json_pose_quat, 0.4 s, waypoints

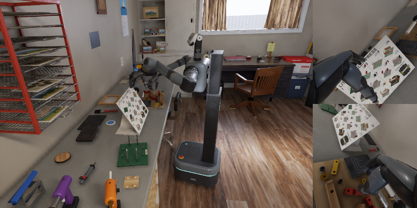R 495 -84 899, 0 1 -100, 60 80 1, 39, tips 17 19 124, 26 74 125, 6 75 125, -15 75 121. L 438 364 1074, 0 0 -100, -100 0 0, 96, tips 17 13 122, 29 -106 123, 6 -107 125, -18 -107 121. Base. Camera -212 1685 1568, 33 -85 -41, -94 -35 -4
{"right": {"position": [0.495, -0.084, 0.899], "rotation": [0.001, -0.319, -0.948, -0.006], "gripper": 0.039, "thumb": [0.017, 0.019, 0.124], "index": [0.026, 0.074, 0.125], "middle": [0.006, 0.075, 0.125], "ring": [-0.015, 0.075, 0.121]}, "left": {"position": [0.438, 0.364, 1.074], "rotation": [0.001, 0.707, -0.707, 0.000], "gripper": 0.096, "thumb": [0.017, 0.013, 0.122], "index": [0.029, -0.106, 0.123], "middle": [0.006, -0.107, 0.125], "ring": [-0.018, -0.107, 0.121]}, "base": [0.000, 0.000, 0.000]}

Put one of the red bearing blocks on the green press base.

{"right": {"position": [0.492, -0.100, 0.828], "rotation": [0.001, -0.149, -0.989, -0.009], "gripper": 0.032, "thumb": [0.017, 0.022, 0.124], "index": [0.026, 0.072, 0.125], "middle": [0.006, 0.072, 0.125], "ring": [-0.015, 0.073, 0.121]}}
